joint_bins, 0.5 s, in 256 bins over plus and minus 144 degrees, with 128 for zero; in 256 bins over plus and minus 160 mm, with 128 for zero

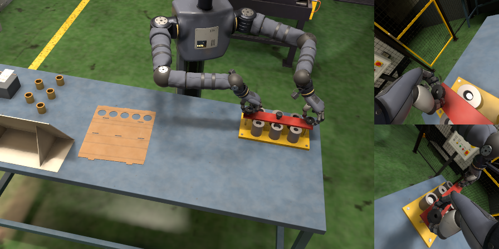R joints 84 14 -84 85 94 -58 -17, 508 105 120, 0 -1 -100, 9 100 -1, 31, tips 14 23 124, 25 70 125, 6 69 125, -10 40 61, -21 40 55. L joints 83 53 -82 89 50 -83 77, 636 364 119, 0 1 -100, -78 -63 0, 31, tips 17 -24 124, 25 -70 125, 5 -70 125, -10 -40 61, -21 -40 56. Torso joints 689. Base. Camera 1678 -592 1371, -66 22 -72, 27 96 5

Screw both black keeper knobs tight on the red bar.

129 126 126 139 97 117 188 43 128 128 128 128 128 128 128 128 128 128 129 125 127 128 126 128 135 128 124 151 151 78 43 128 128 128 128 128 128 128 128 128 128 128 126 128 128 126 128 128 128 128
